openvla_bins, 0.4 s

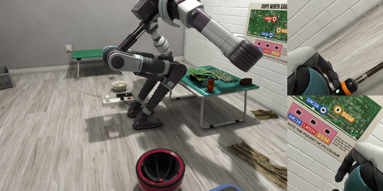R 724 -243 1519, 42 79 45, 87 -49 3, 7, tips 24 39 133, 26 78 135, 9 54 93. L 395 -283 2557, 5 87 49, -91 24 -34, 17, tips 22 -39 154, 32 -76 153, 5 -76 151. Base. Camera 843, -2 -92 -39

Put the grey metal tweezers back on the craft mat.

128 128 128 128 128 128 15 128 128 128 128 128 128 128 128 128 126 133 129 128 128 128 4 128 128 128 128 128 128 128 128 128 128 128 128
